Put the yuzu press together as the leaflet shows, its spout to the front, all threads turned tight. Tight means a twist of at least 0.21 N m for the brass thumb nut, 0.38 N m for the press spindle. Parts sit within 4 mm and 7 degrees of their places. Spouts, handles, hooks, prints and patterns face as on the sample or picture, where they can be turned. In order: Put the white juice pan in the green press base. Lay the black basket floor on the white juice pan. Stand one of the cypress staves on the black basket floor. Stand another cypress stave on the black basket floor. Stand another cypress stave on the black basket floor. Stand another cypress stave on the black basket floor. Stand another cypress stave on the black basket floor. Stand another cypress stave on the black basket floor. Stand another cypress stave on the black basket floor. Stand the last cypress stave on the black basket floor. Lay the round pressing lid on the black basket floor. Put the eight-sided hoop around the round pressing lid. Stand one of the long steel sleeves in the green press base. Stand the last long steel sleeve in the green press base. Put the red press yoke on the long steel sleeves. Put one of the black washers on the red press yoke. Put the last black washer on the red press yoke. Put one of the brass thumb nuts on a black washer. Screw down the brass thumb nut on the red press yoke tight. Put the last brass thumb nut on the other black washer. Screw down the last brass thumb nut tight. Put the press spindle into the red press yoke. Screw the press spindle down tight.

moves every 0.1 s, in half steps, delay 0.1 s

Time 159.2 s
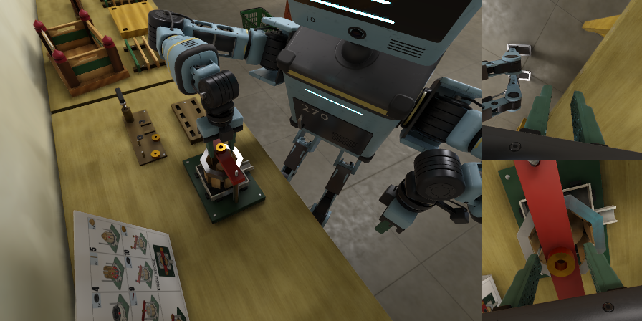C552 R489646373499600499589501546052e449595438 L590651317501600500431500427024e665594299

R471460516500510500486
R444478531500518500500
R419496545500524500500e495514576
R406510555500528500500e496524589
R405518556500530500500e500530585
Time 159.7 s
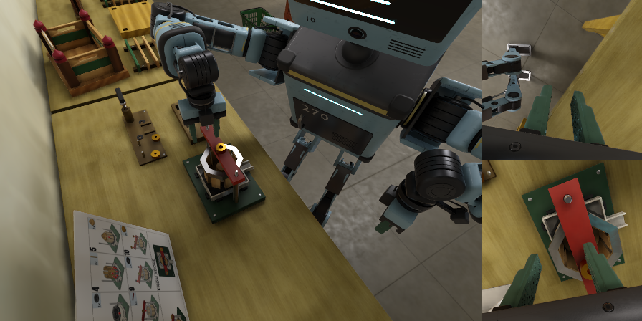C552 R473640382499600499596501529052e448596455 L590651317500600500431500427024e665594299

R408530553500528500500e504530575
R411536551501528501500
R412540552501528501500
R412546552500528500500
R413548551500526500500
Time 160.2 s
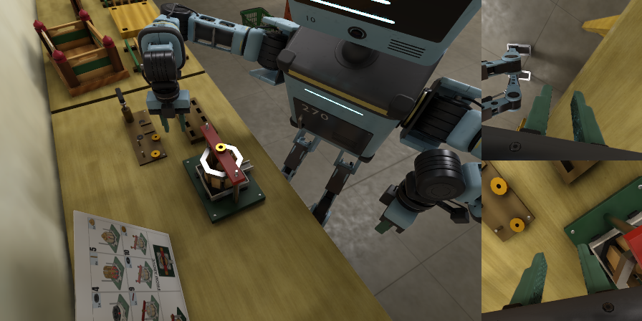C552 R451649395500600499600500506038e450603470 L590651317500600500431500427024e665594299

R415548549500526500500
R415548549500528503500
R413550548500528503500
R413550548500526500500
R415548549500526500500
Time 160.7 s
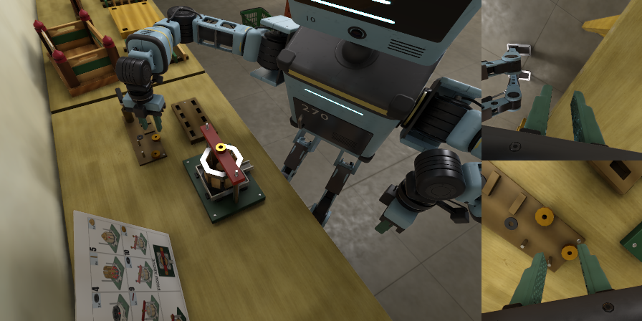C552 R425664410500600499598500478038e453611482 L590651317500600500431500427024e665594299

R421544547500524500500
R431542540500522500500
R454542527500514503500
R478538512500506503500
R493524504e497496500
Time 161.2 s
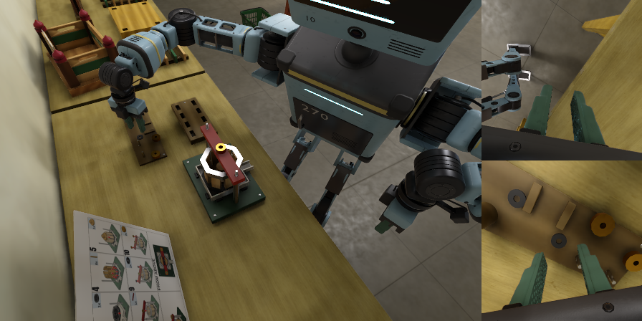C552 R410675419500600499593500463038e454613483 L590651317500600500431500427024e665594299

hold
hold
hold
R500512500
R501526501
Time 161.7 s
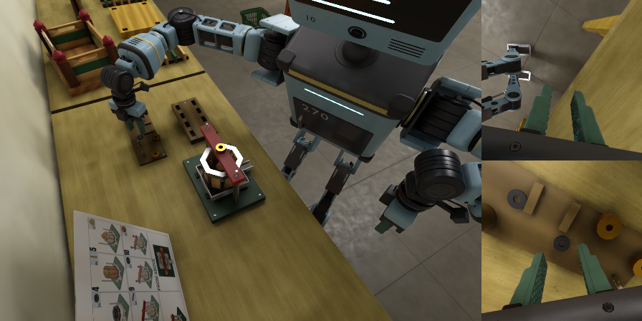C552 R410676419499600499593500463038e454612483 L590651317501600500431500427024e665594299

R501536501
R500536500
R500528500
R500518500
hold
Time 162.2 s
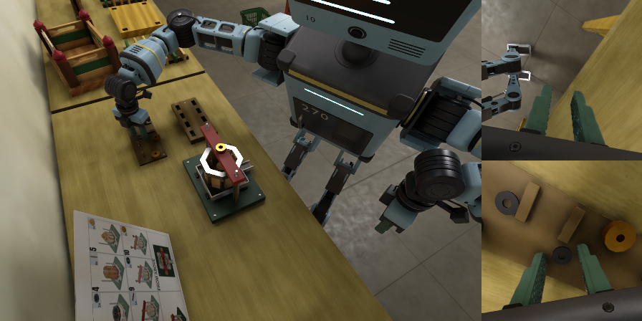C552 R410685419499600499593500463038e453614482 L590651317501600500431500427024e665594299

R500504500
hold
R500504500500500500462
hold
hold
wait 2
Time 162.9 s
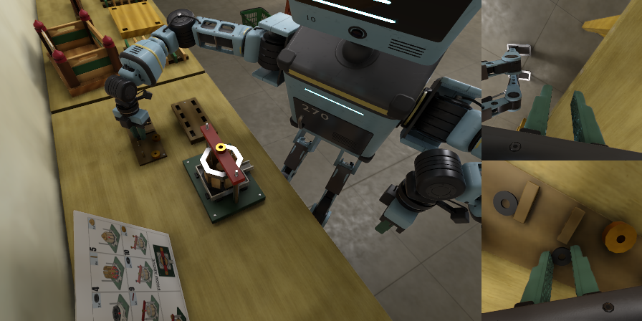C552 R410685419500600499593500463022e453614482 L590651317500600500431500427024e665594299

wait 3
R500484500
R503460497
R518442484
R536438472501502499500
R557442458
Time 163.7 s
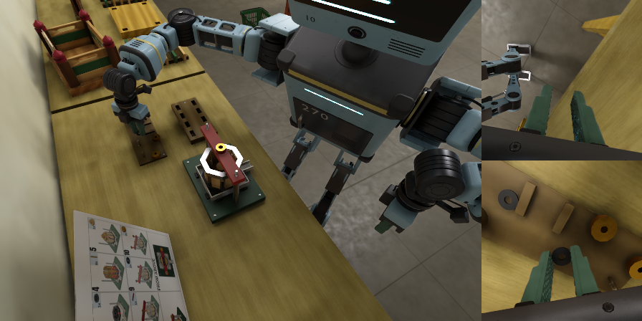C552 R413676417499600499593500463022e454613483 L590651317501600500431500427024e665594299

R571450447501500499500
R577454442
R578456440501500499500e488478467 Le500502500
R580458442
R580456442501500499500
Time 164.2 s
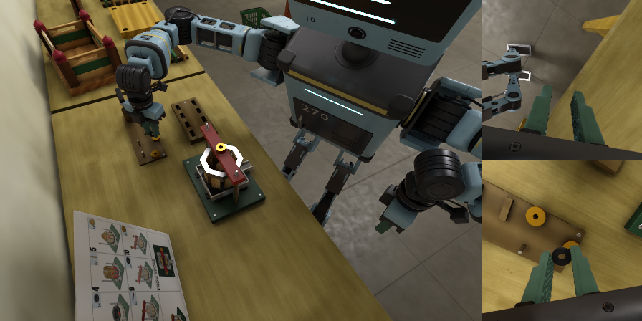C552 R432663402500600500593500462022e452610478 L590651317501600500431500427024e665594299

R581456441
R578456440501500499500
R578458440
R578458440501498499500e494464432
R578456440501498499500
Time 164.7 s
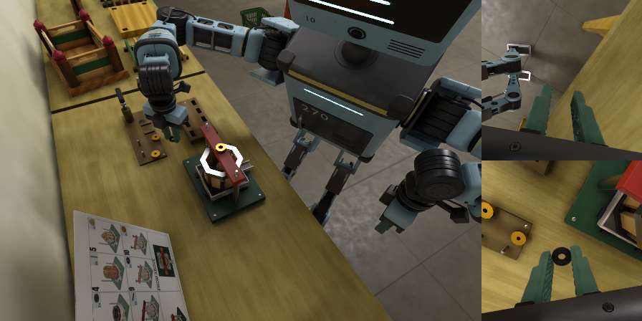C552 R455650385500600502593500463022e448601460 L590651317501600500431500427024e665594299

R580456442501500499500
R580460442
R580464439501500499500
R581470438501500499500e516466414
R584476438501500499500e521468412
